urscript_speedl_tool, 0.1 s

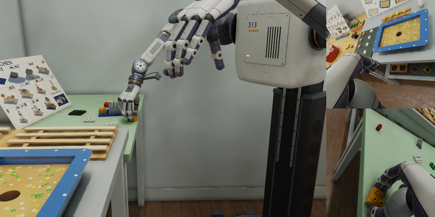R -139 369 1217, 0 100 0, -42 0 -91, 30, tips 15 22 124, 24 67 125, 6 67 125, -10 40 66, -21 39 60. L 58 65 522, 0 100 0, 82 0 58, 96, tips 15 12 123, 21 -106 124, 4 -106 125, -13 -107 122, -28 -104 102. Base. Camera 1150, 0 26 96, 100 1 0

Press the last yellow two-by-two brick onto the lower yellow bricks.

speedl(in_tool([0.000, 0.000, 0.000, 0.00, 0.00, 0.00]), a=5) # right
rq_move(222) # right
set_thumb([0.009, 0.083, -0.032]) # right
set_index([0.000, -0.042, -0.010]) # right
set_middle([0.000, -0.038, -0.016]) # right
set_ring([0.000, -0.001, -0.026]) # right
set_little([0.000, -0.010, -0.020]) # right
speedl(in_tool([0.000, 0.000, 0.000, 0.00, 0.00, 0.00]), a=5) # left
rq_move(0) # left
set_thumb([0.000, 0.000, 0.000]) # left
set_index([0.000, 0.000, 0.000]) # left
set_middle([0.000, 0.000, 0.000]) # left
set_ring([0.000, 0.000, 0.000]) # left
set_little([0.000, 0.000, 0.000]) # left
set_base([0.000, 0.000, 0.00])
